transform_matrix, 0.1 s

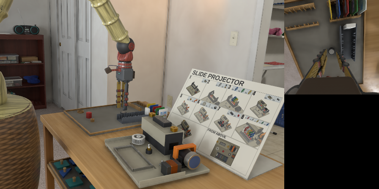R 642 68 63, -2 -1 -100, -25 -97 1, 36. Base. Camera -126 -936 435, 64 73 -24, 76 -65 5
matrix: 0.967 -0.253 -0.021 0.642 -0.253 -0.967 -0.007 0.068 -0.019 0.012 -1.000 0.063; gripper: 0.036
base: 0.000 0.000 0.000

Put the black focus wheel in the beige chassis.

matrix: 0.967 -0.254 -0.013 0.643 -0.254 -0.967 0.001 0.069 -0.013 0.003 -1.000 0.053
